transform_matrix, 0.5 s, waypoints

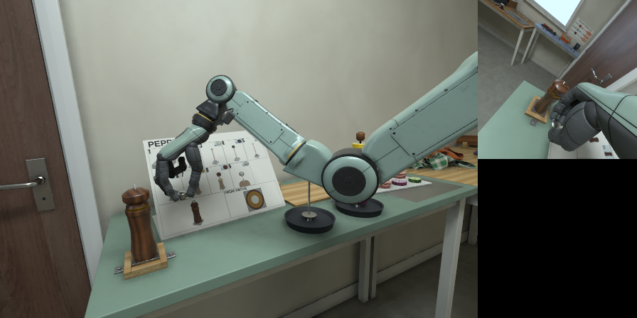R 753 49 148, 0 -1 -100, 79 61 0, 16, tips 19 38 148, 31 73 150, 8 73 149, -13 51 68. Base. Camera 404 488 325, 40 -90 -19, -92 -39 -6
matrix: -0.613 0.790 0.000 0.753 0.790 0.613 -0.005 0.049 -0.004 -0.003 -1.000 0.148; gripper: 0.016; thumb: 0.019 0.038 0.148; index: 0.031 0.073 0.150; middle: 0.008 0.073 0.149; ring: -0.013 0.051 0.068
base: 0.000 0.000 0.000

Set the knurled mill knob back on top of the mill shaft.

matrix: -0.835 0.550 -0.001 0.800 0.550 0.835 0.006 0.061 0.004 0.004 -1.000 0.244; gripper: 0.001; thumb: 0.020 0.050 0.145; index: 0.030 0.066 0.148; middle: 0.008 0.068 0.148
